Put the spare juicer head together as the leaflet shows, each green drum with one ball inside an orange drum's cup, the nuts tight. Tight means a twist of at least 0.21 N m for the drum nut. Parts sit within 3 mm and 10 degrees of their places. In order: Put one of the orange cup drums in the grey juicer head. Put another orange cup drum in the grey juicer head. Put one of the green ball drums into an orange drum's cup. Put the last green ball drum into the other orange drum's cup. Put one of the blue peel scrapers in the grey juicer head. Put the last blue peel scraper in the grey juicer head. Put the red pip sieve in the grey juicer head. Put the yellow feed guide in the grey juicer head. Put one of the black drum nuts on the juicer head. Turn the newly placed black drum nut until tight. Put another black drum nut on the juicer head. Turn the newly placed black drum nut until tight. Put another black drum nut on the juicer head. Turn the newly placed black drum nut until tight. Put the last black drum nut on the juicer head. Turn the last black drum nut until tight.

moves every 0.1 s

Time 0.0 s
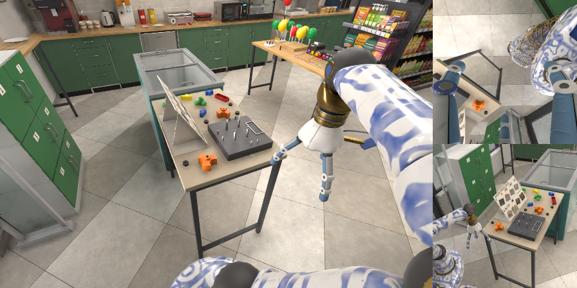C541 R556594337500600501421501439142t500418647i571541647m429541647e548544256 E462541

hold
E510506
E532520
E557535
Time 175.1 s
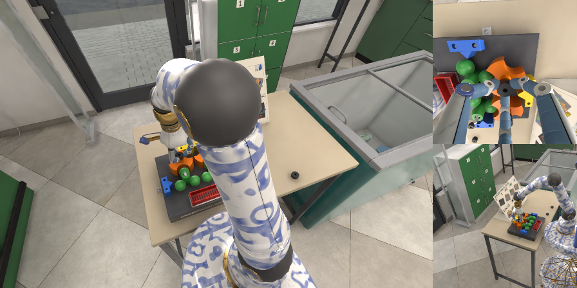C551 R466644353500600500530500595022t500482645i517508645m483510646e500536294 E479551

R500498500500562500500i472489482m525482481
R500498500500562500500
R501498500501563500500
R500498499500561500500e491501492
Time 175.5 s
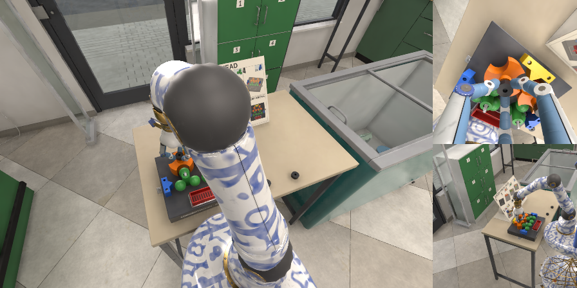C551 R466644354500600500593500536022t500482645i516509645m483510646e497536293 E479551

R500498499500560500500t500522488i471488481m526482480
R500498499500556500500t500517492i477490487m521486487
R500498499500543500500t500506498i492496497m508495497
R500498498500527500500t500499500i501500500m499500500
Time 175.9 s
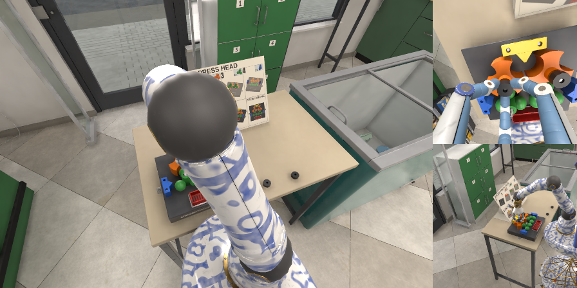C551 R466644354500600500592500460023t500481646i517509646m483511646e493537290 E479551

R500498499500513500500t500499500i501501500m499500500
R500499499t500498499i500501499m498500499
Rt500498499i500502499m498501499
R500500499500500500500t500494500i503503500m495502500
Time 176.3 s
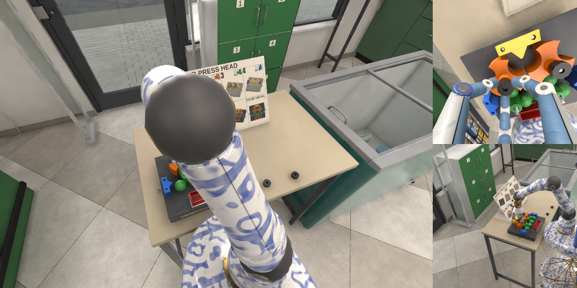C551 R466643354499600500587500450028t500478645i520510646m481511646e493537290 E479551

Rt500494501i505504500m495503501
Rt500495501i505505501m495502501
R500500500500499500500i503503501
R500500500500492500500t500498500i501501500m498501500
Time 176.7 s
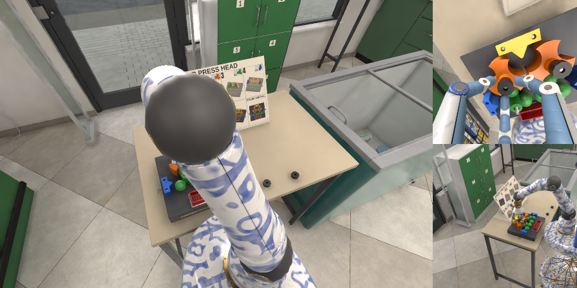C551 R466643354499600500587501450040t500473646i525515646m476514646e493537290 E479551

R500500500500482500500
R501499500500465500500
R501499500500451500500
R501500501500443500500
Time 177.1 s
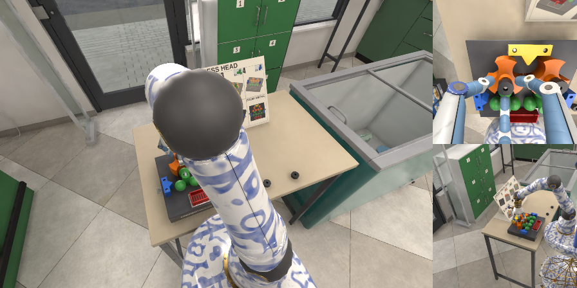C551 R466643353499600500599501484041t500471646i524514646m475514646e496536291 E479551

R500500501500440500500
R500500500500438500500
R500499500500438500500
R500500500500438500500
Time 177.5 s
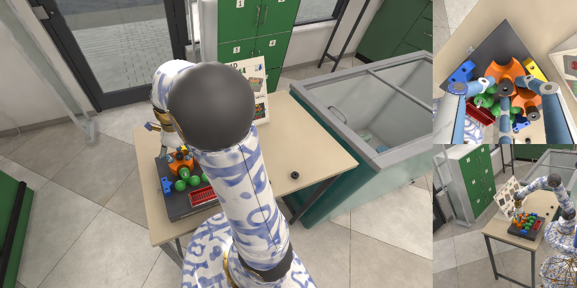C551 R466643354500600500568500573042t500471646i525514646m475514646e499536293 E479551

R500500500500438500500
R500500500500438500500
R501500500500438500500
R500500500500438500500
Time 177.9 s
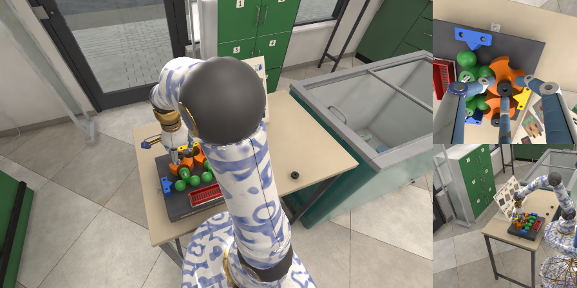C551 R466643354500600500497500600042t500471646i525514646m475514646e502535295 E479551

R500500500499438500500
R500499500499439500500
R501500500500438500500
R500500500500437500500
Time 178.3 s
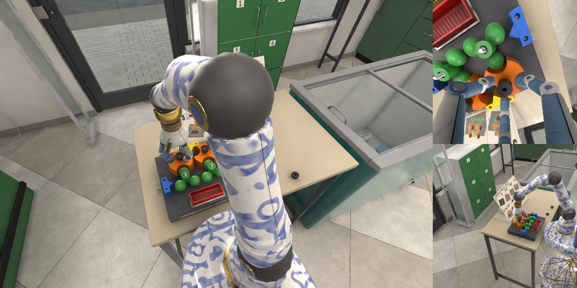C551 R466643353500600500420500560042t500471646i525514646m475514646e504535297 E479551

R500500500500437500500
R500500501500439500500
R501499500500438500500
R500499500500438500500e502500502
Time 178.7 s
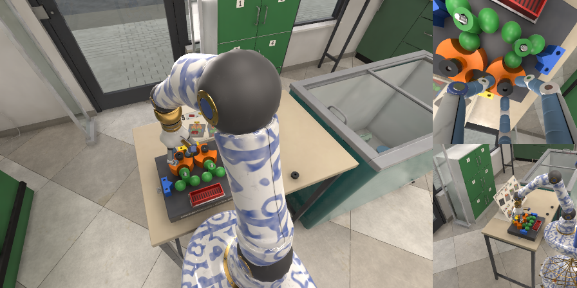C551 R466643354499600500403499475042t500471646i525514646m475514646e507535299 E479551

R500500500500438500500t500502500i499499500m502499500
R500501500500440499500t500507500i494496500m507496500
R501500500500445499500t500503499i498498499m503498499
R500499500500458500500t500511496i485491494m515491494
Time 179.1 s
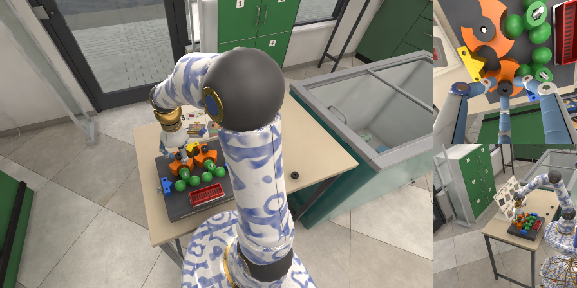C551 R466644354500600500465500406033t500476646i521512646m479512646e508535300 E479551

R500499500500473500500t500502500i498499500m502499500
R500500500500495500500i499500502m497502502
R500500500500514500500t500502500i496498499m506498498
R500500500500534501500t500514494i482489490m520489489
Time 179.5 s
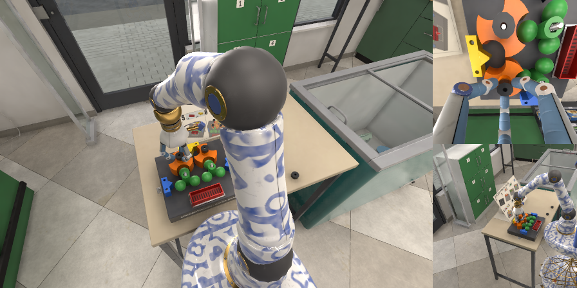C551 R466643354500600500478500402028t500478646i518511646m480511646e508535300 E479551

R500500500500548500500t500524487i470483479m532482478
R500499500500557500500t500522489i472485482m527484482
R500499500500561500500t500523487i470484479m529483479
R500499499501562500500t500526485i467483475m531481476
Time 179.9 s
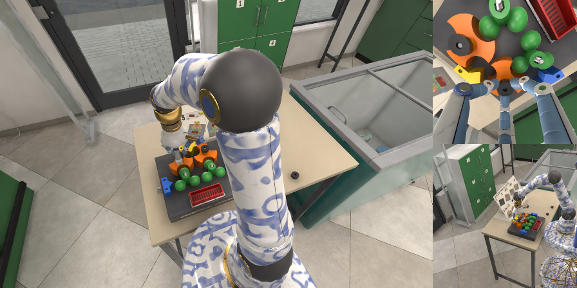C551 R466644354500600500416500445022t500481645i517509645m484509645e507535299 E479551

R500499499500562500500
R500499499500562500500m531482476
R500499500500562500500t500525485m532483476
R500499500500562500500
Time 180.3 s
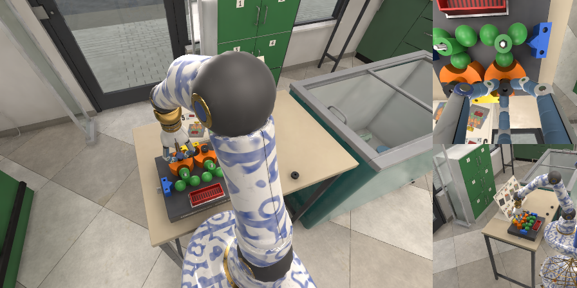C551 R466644354500600500405500531022t500481645i516509645m483508645e504535298 E479551

R500499500501562500500
R500499500501563500500e492500493
R499499500500562500500
R499499500500562500500
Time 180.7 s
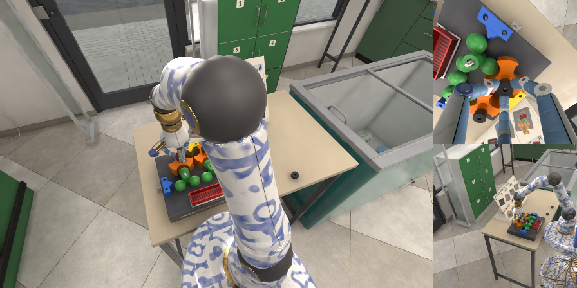C551 R466644354500600500455500589022t500481645i516509645m483508645e501536296 E479551

R500499500501562500500
R500499500501562500500
R500499500500562500500i468481475m533484476
R500498500500562500500
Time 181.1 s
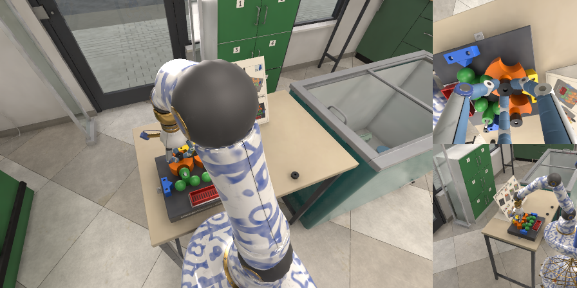C551 R466644354500600500541500591022t500481645i516510645m483508645e499536294 E479551

R499498500500562500500
R499499500501562500500
R500499500501562500500
R500498500500560500500e490502492
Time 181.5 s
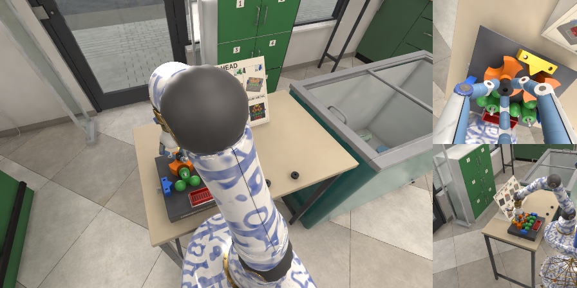C551 R466644354500600500599500514022t500481645i517509645m484509645e496536292 E479551

R500498500500556500500t500519490i474485483m526487484
R500499500500542500500t500507497i490495496m509495496
R500499500500526500500t500499500i500501500m499500500
R500499500500505500500t500499500i501501500m499500500
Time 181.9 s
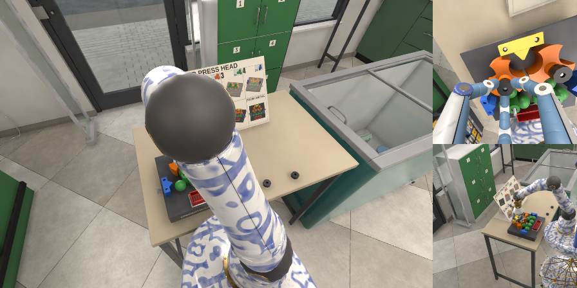C551 R466644354500600500589500454024t500480645i518510646m483510646e493537290 E479551

R500499499500486500500t500499499m499500499
R500499500500466500500t500498499i501501499m499500499
R500500500500451500500t500495500i504502500m496503500
R500500500500443500500t500494501i505503500m494505501
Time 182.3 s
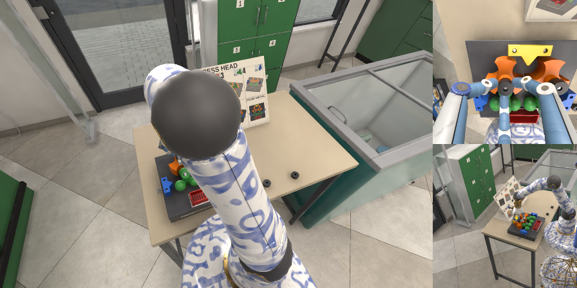C551 R466644354500600500600500494030t500477644i520512646m480510645e495537291 E479551

R501500500500440500500t500495502i506503501m494505501
R501500500500438500500i503502501m497502501
R500500500500438500500t500498501
R500500500500439500500
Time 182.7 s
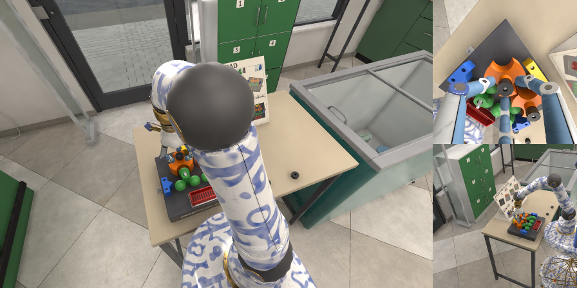C551 R466644353500600500568500573041t500472646i525515647m475514646e499536293 E479551

R501500501500438500500
R501500500500438500500
R500499500500438500500
R500499500499439500500
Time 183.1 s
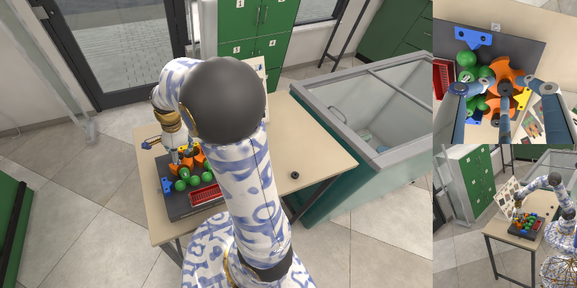C551 R466644354500600501485499599041t500472646i525515647m475514646e502535295 E479551

R500500500499439500500
R500500500500439500500
R500500500500438500500
R500500500500438500500
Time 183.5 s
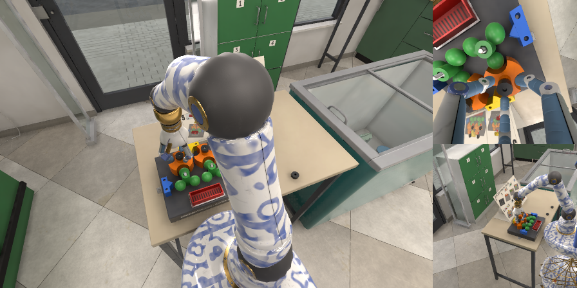C551 R466644354499600500414500551041t500472646i525515647m475514646e504535297 E479551

R501500501500438500500
R501499500500438500500
R500500500500438499500
R500500500500438499500
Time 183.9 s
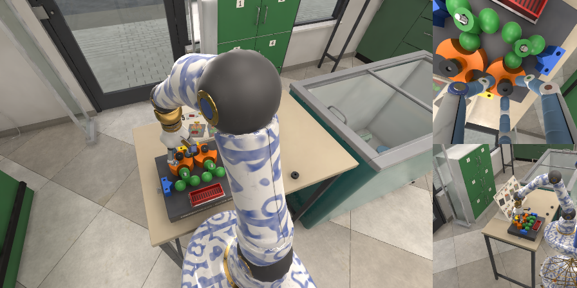C551 R466644354500600500407500464041t500472646i525515647m475514646e506535299 E479551

R500500500500439500500t500502500i498498500m502499500
R500500500499440500500t500508500i493496500m507496500e502500502
R500500500500444500500t500503499i496498499m504498499
R500500500500458500500t500512495i484491493m516491493
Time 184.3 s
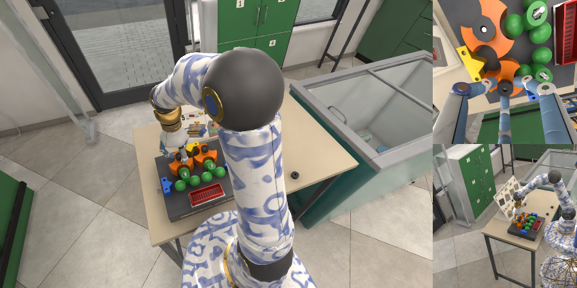C551 R466644354500600500457500410034t500476646i522513647m479512647e508535300 E479551

R501499500500473500500t500503500i497498500m502499500
R500499500500486500500i501500501m498501501
Rt500504499i492494497m510496496
R500500500t500516491i477486485m524487485
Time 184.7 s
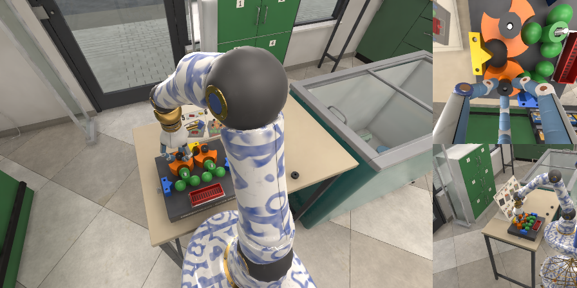C551 R466644354500600500491500400028t500479646i518512646m480511646e509535300 E479551

Rt500521487i470482478m530483479
R500500500500502500500t500521488
R500499500500513500500t500521488i472482479
R500499500500526500500m528483480
